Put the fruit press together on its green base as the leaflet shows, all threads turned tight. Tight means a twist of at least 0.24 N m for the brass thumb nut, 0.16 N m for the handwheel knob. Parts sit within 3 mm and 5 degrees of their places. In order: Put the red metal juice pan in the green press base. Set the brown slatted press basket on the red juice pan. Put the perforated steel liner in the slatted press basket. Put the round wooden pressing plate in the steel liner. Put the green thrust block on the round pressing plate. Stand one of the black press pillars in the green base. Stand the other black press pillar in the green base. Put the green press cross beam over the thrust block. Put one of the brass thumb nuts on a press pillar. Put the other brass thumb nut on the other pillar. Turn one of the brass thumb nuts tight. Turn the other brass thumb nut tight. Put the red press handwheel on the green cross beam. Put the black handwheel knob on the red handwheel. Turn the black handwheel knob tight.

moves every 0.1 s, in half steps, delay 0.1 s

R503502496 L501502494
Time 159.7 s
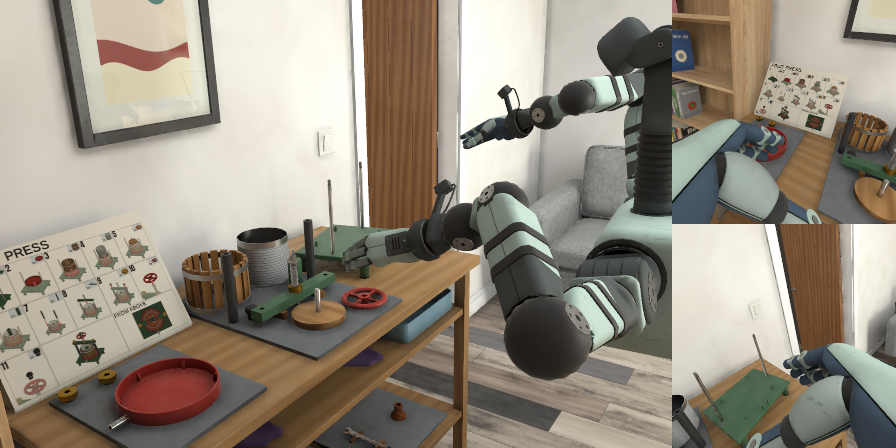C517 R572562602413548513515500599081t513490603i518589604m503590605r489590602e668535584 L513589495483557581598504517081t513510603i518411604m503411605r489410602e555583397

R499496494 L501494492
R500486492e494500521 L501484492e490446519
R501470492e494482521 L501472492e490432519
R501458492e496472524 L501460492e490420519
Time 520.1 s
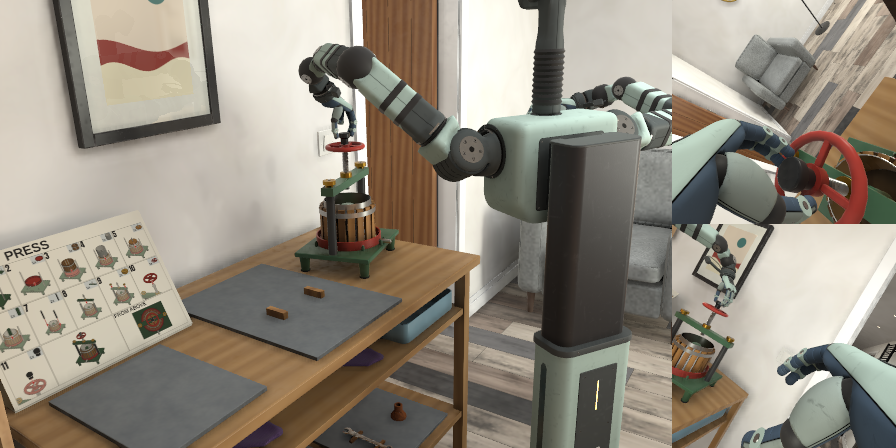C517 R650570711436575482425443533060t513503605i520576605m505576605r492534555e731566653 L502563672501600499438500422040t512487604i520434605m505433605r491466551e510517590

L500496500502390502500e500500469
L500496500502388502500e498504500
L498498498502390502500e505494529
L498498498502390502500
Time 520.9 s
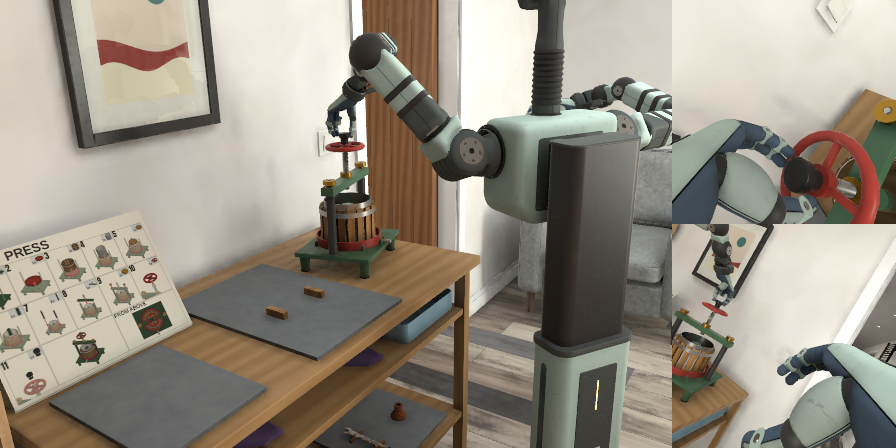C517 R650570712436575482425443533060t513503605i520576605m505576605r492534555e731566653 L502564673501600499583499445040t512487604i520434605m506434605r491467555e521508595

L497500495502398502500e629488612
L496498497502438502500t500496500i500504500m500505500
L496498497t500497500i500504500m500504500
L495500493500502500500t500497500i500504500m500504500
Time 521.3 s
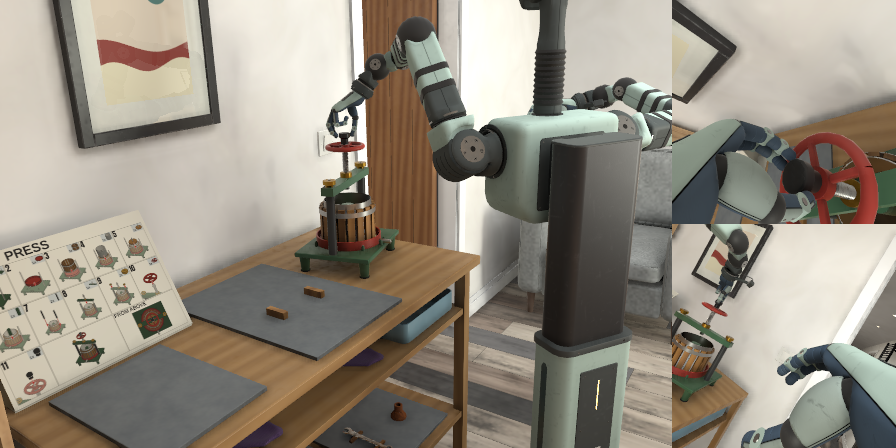C517 R651570712436574482425443533060t513503605i520576605m505576605r492534555e731566653 L502563673500600500599500510031t512483604i520439605m506439605r491467555e545503615

L496498491500512500500t501498500i500501500m500501500
L499498496500530500500t501485497i499505499m500505498r500499499
L498500498500548498500t502471490i499511497m499511495r500500498
L498500498500558498500t503462483i498516494m499516493r500500497
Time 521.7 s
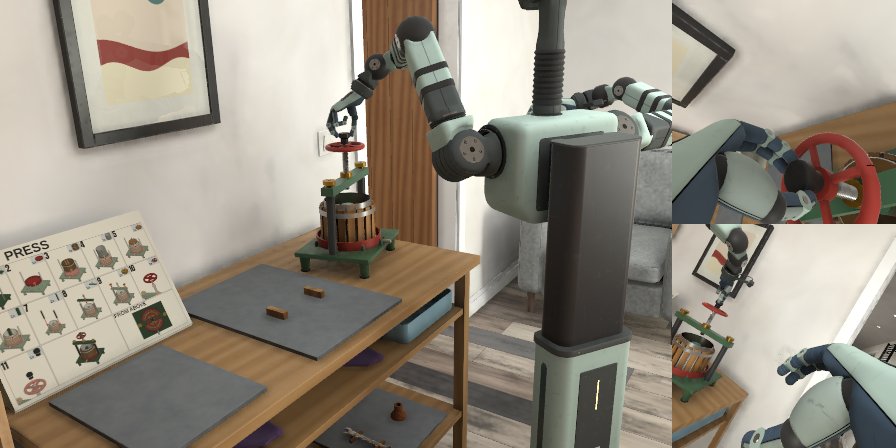C517 R650570712436575482425443533060t513503605i520576605m505576605r492534555e731566653 L502563673500600500600500501027t514482605i519442605m505443604r491466555e544502612

L496500497500562500500t503468486i499515495m499512495
L496500497500578498500t503468487i498517495m500514495r500500498e440504421
L496500497500598498500t502471488i499516495m500513495r500500498
L496500497500608498500t501476492i499512497m500510497r500500498e405540411
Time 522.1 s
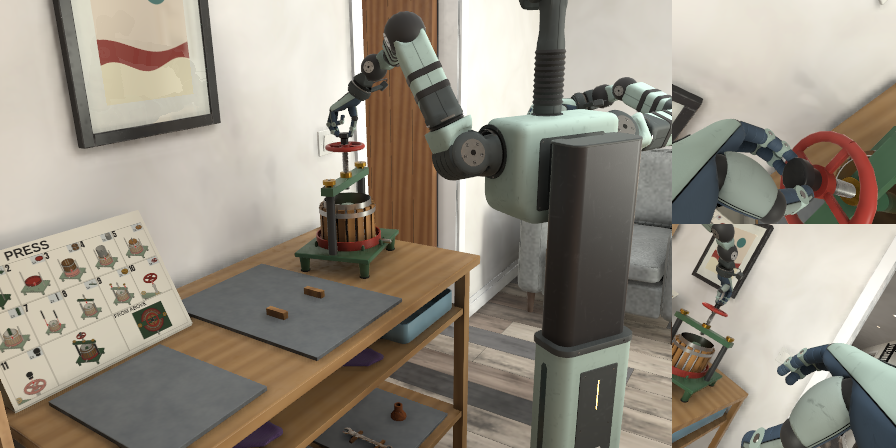C517 R651570712436575482425443533060t513503605i520576605m505576605r492534555e731566653 L502563673500600499589499455023t514479604i520442605m505444604r491466552e534501597

L498500498500606498500t500481495i499509498m500507498r500500498e401560430
L500500498500608498500t499486496i499507498m500506498r500499498e407572454
L501500496498606500500t499490498i499506499m500504499r500499498e422574481
L501502496498606500500t499493498i499505499m500503499r500499498
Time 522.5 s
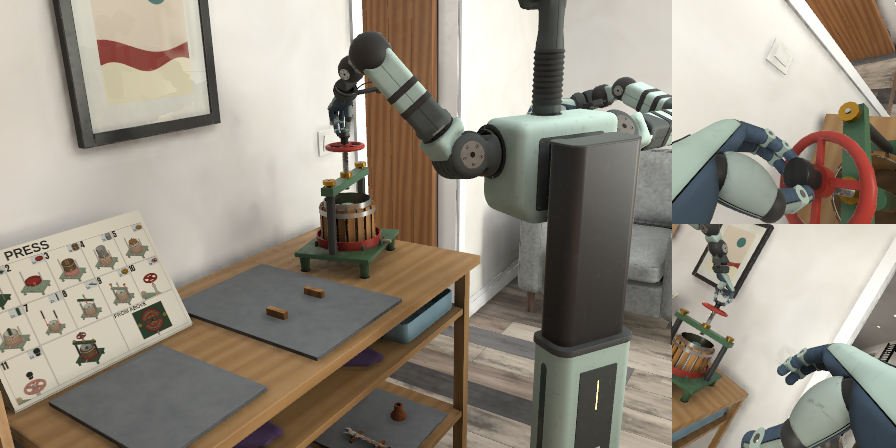C517 R650570712436575482425443533060t513503605i520576605m505576605r492534555e731566653 L502563673500600500530500405024t514479604i520442605m505444604r491466549e515511582

L501502496498608498500t499494499i499505499
L501502494498606498500t499492498i499507498m500504499r500499499
L501502494500608500500t500487497i499510498m500507498
L501502492500608500500t501484495i499511497m500509497r500499499
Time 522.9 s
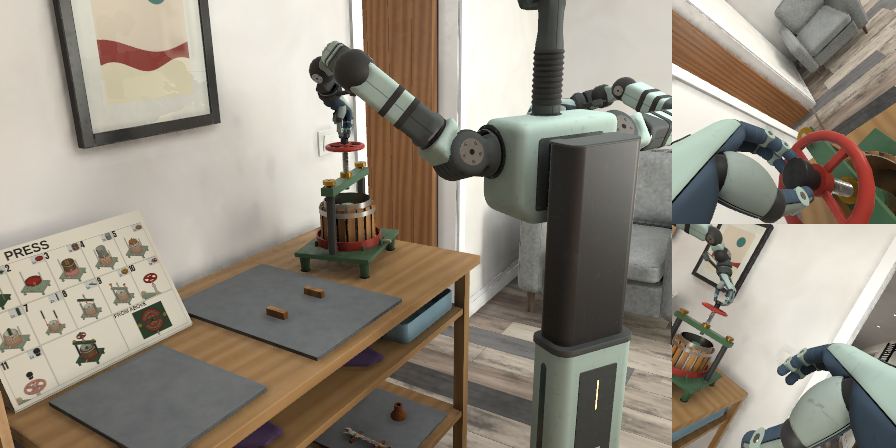C517 R650570712436575482425443533060t513503605i520576605m505576605r492534555e731566653 L502563673500600500453500412025t513479604i520441605m505443605r491465547e509518586

L501502492498606498500t502483495i499511497
L501502492498608500500
L502502490498600500500t503484495
L500502490498562500500
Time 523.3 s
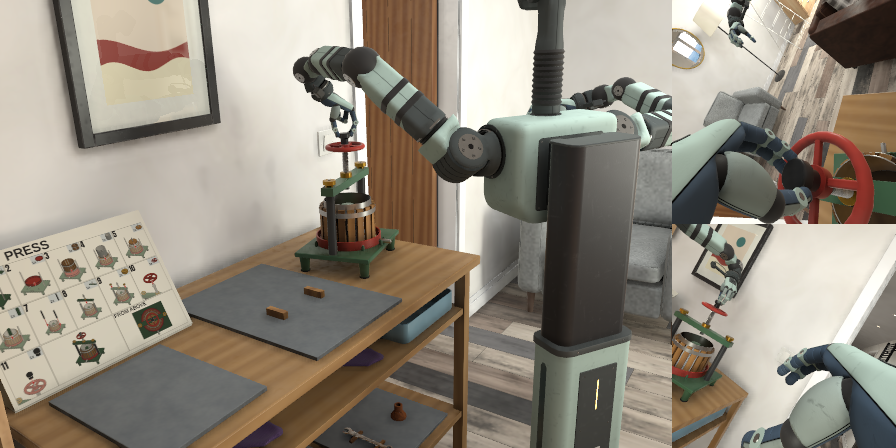C517 R650570712436575482425443533060t513503605i520576605m505576605r492534555e731566653 L502563673500600501404500472024t512478604i520442605m505443605r491464547e514518605

L500502490498522502500
L498502489498504502500t504482495m500509497
L498502489t505480495
Lt506480494i499510497
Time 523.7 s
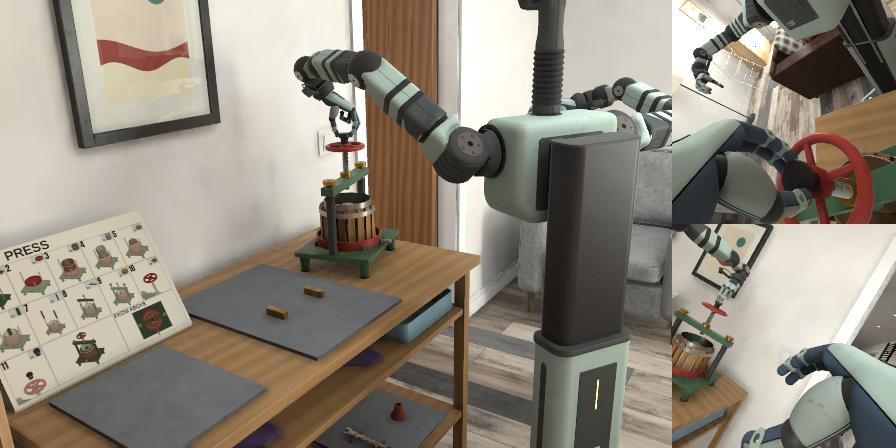C517 R651570712436575482425443533060t513503605i520576605m505576605r492534555e731566652 L502563673500600501400500500024t511479604i520443605m505443604r491464547e516520613

Lt504485496i499508498m500507498
L498502489498502500500t501495499i500503499m500503499
L500502490498504500500t500501500i500499500m500499500
L500502492500506500500
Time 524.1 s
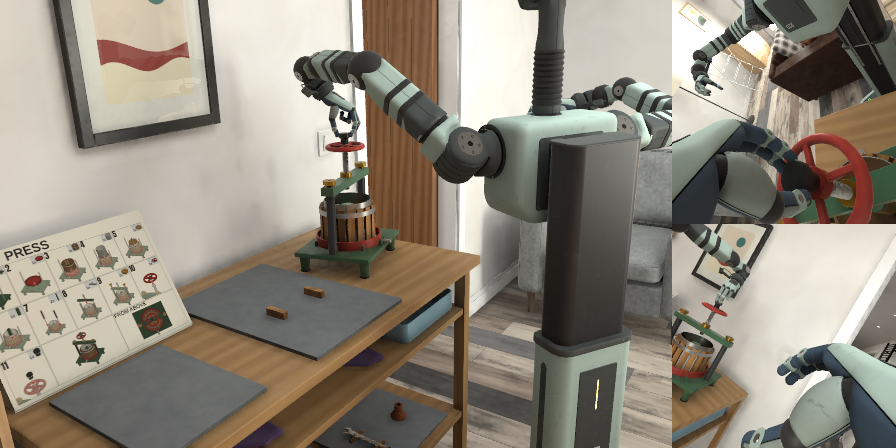C517 R651570712436575482425443533060t513503605i520576605m505576605r492534555e731566652 L502563673500600500400500502025t510480604i520442605m505443604r491464547e516520613

L499502494500498502500t501501500i500499500m500499500
L499502496500456502500i500499500m500499500
L498500498500412500500t501503500i500497500m500498500
L497498495500392500500t501506500i500493500m500494500r500501502
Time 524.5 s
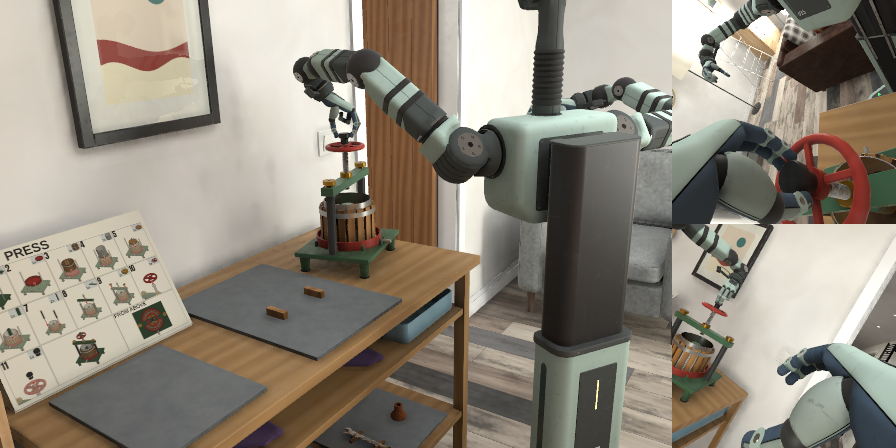C517 R650570712436575482425443533060t513503605i520576605m505576605r492534555e731566653 L502563673500600500402500482029t510482604i520441605m505440605r491464547e516519610

L497498495500388502500t502505500m501493500r500501504
L498498498500388502500m500496500r500500505
L498498500502390500500r500501505e476512424
L500498500502390502500r500501504
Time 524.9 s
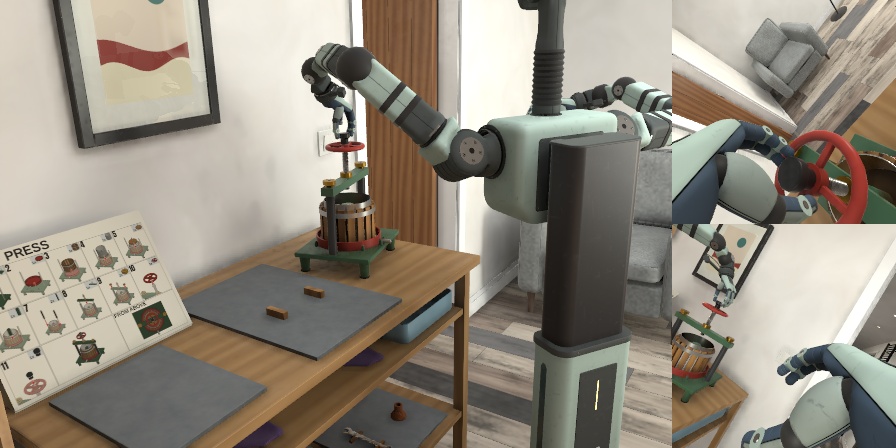C517 R650570711436575482425443533060t513503605i520576605m505576605r492534555e731566653 L502563672500600499447499415040t512486604i520434605m505434605r491465551e510517589

L500498500502390502500r500501503e498502469
L500498500502390502500r500501502e498506500
L498498498502388502500e505496529
L498498498502388502500r500500501
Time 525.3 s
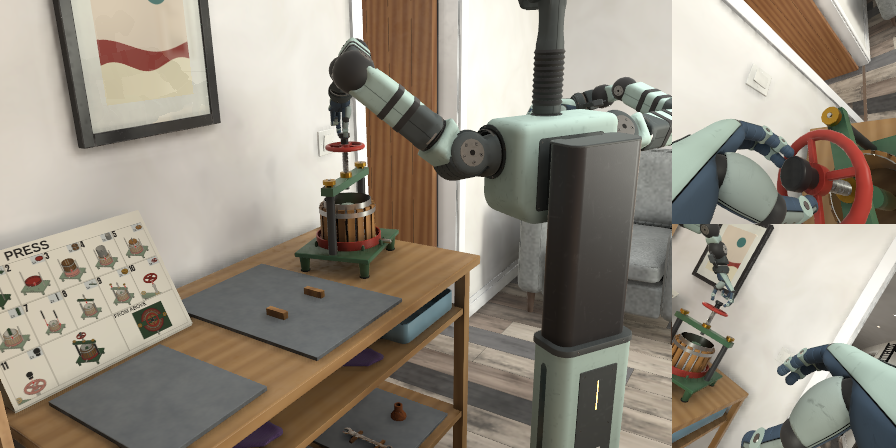C517 R650570712436575482425443533060t513503605i520576605m505576605r492534555e731566653 L502564673501600499516499401040t512487604i520434605m505434605r491466554e508519582

L500498500502392502500e566440570
L502498500502390502500e602428585
L502500498500390500500t500498500i500501500m500501500e628434598
L501500496500390502500t500495500i500504500m500505500e640456610
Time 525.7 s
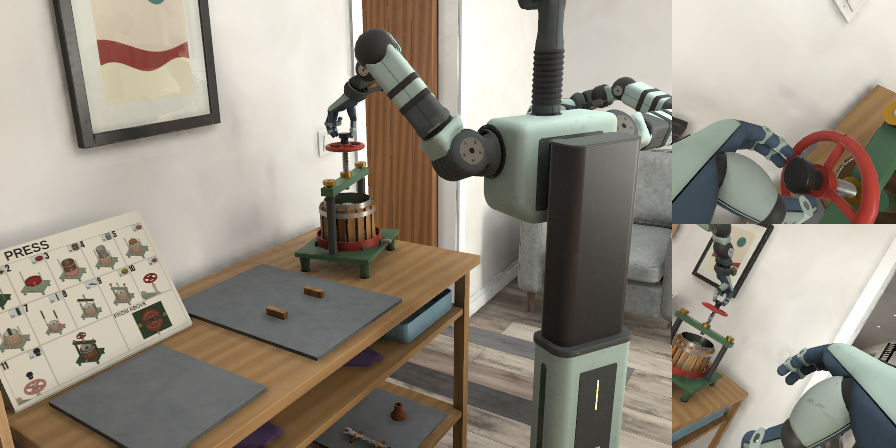C517 R650570712436575482425443533060t513503605i520576605m505576605r492534555e731566653 L502564673501600500589499454040t512487604i520434605m505434605r491466555e521508595

L499498496502398502500m500508500e629486612
L498498498502438502500t500496500i500504500m500504500
Lt500496500i500504500m500504500
L493500493500502500500m500503500
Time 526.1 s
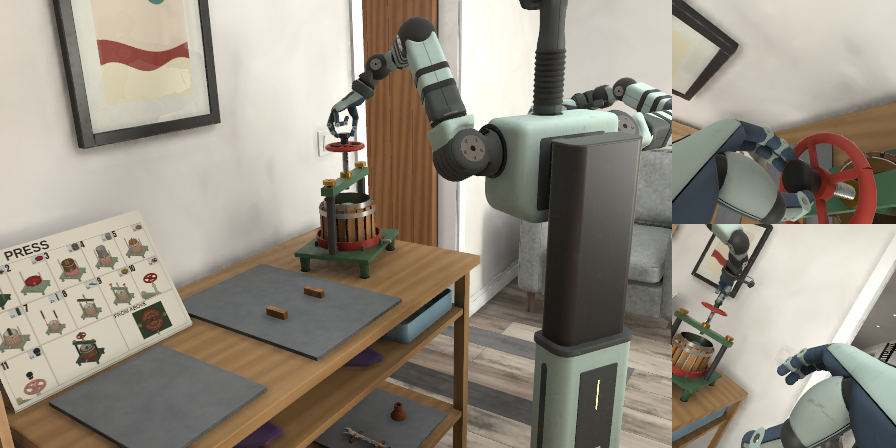C517 R651570712436574482425443533060t513503605i520576605m505576605r492534555e731566653 L502564673500600500599500511030t512482604i520439605m505440605r491466555e545503615

L495500493502512500500t500501500i500503500
L499500496500530500500t500496499i500500501m501500500
L498500498500550500500t501483496i500505499m500505498r500500498
L498498498500558498500t502469489i499512496m500512495
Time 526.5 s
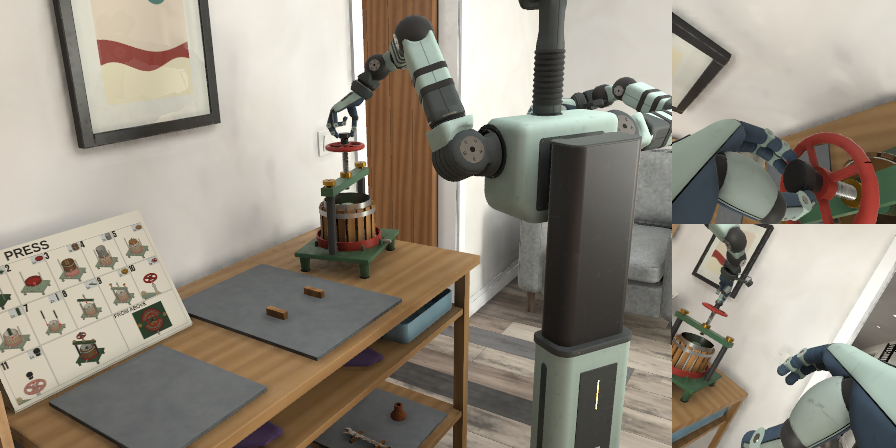C517 R651570712436575482425443533060t513503605i520576605m505576605r492534555e731566653 L502564673500600500600500496028t513482604i520441605m505443605r491466555e543502612

L497498495500562498500t503463483i498517494m499516493r500500497
L497498495500578498500t503466485i498516495m499515494
L497498495500594498500t502467486r500500498e425518411
L497498495500604498500t501471488i498515495m500514494r500500498e404542415
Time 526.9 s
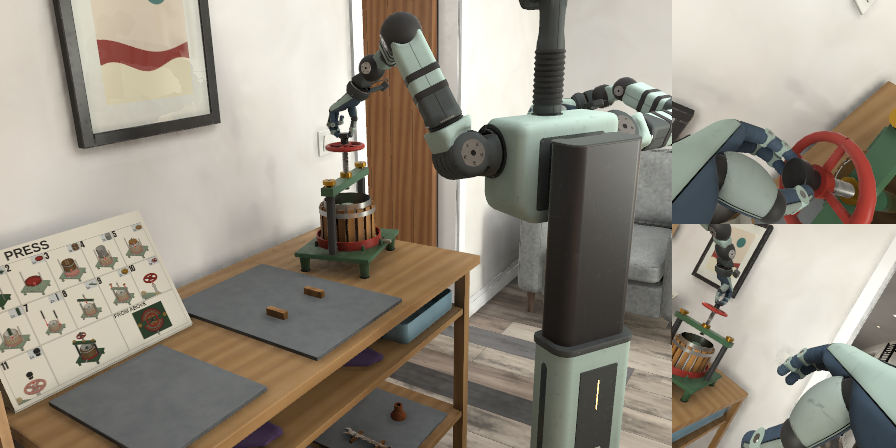C517 R651570712436575482425443533060t513503605i520576605m505576605r492534555e731566653 L502564673500600499584499446023t515478604i520442605m504444604r491466552e534500596

L496500497500608498500t500477492i499511497m501511496r500500498e399562430
L498500498500606500500t499482495i499509498m501508497r500500498e409570454
L499500496500606500500t498486496i499507499m501506498r500499498e422572481
L501500496498608498500t498489497i499506499m501505498r500499498
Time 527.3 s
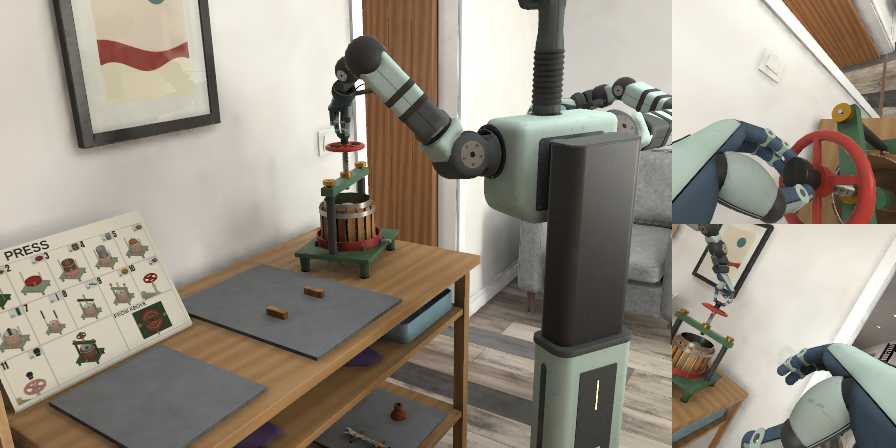C517 R650570712436575482425443533060t513503605i520576605m505576605r492534555e731566653 L502564673500600500521500402024t515478604i520441605m504443605r491466550e515511582

L501502496498606498500t498492498i499505499m501505499r500499498
L501502496498608498500i499506499m500505499
L501502494498608500500t499489497i499508498m500508498r500499499
L501502494500610500500t500486496i499510498m500509497r500499499
